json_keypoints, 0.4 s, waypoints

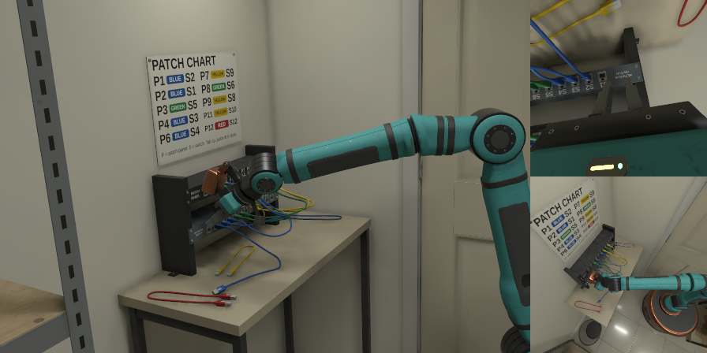R 810 361 151, 75 12 -65, -17 99 -1, 23. Camera -174 1374 599, 60 -76 -23, -79 -61 -6
{"arm": {"points": [719.2, 346.9, 228.2, 813.3, 340.1, 151.0, 806.1, 382.4, 150.5]}}

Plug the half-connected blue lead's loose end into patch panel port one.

{"arm": {"points": [694.6, 350.6, 234.7, 774.7, 381.7, 148.1, 749.4, 416.3, 147.8]}}
